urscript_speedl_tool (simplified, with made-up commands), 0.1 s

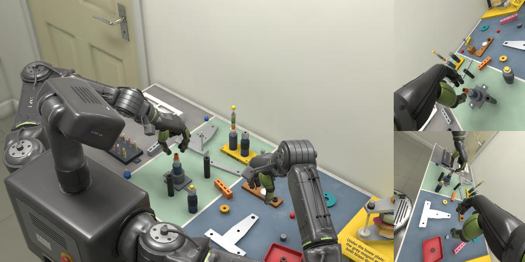R 126 922 908, 0 100 0, -40 0 92, 46, tips 15 17 124, 24 77 125, 7 77 126, -10 40 66, -21 39 60. L -98 992 1158, 4 100 2, -92 4 -39, 24, tips 15 -27 124, 24 -66 125, 6 -66 125, -10 -40 66, -22 -39 59. Base. Camera 1926, -2 62 78, 100 3 0

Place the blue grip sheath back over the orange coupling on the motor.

right: speedl(in_tool([0.000, 0.000, 0.000, 0.00, 0.00, 0.00]), a=5)
right: rq_move(134)
right: set_thumb([0.000, 0.000, 0.000])
right: set_index([0.000, 0.000, 0.000])
right: set_middle([0.000, 0.000, 0.000])
right: set_ring([0.000, 0.000, 0.000])
right: set_little([0.000, 0.000, 0.000])
left: speedl(in_tool([0.002, -0.009, -0.010, -0.05, 0.02, 0.01]), a=5)
left: rq_move(193)
left: set_thumb([0.000, 0.000, 0.000])
left: set_index([0.000, 0.000, 0.000])
left: set_middle([0.000, 0.000, 0.000])
left: set_ring([0.000, 0.000, 0.000])
left: set_little([0.000, 0.000, 0.000])
set_base([0.000, 0.000, 0.00])
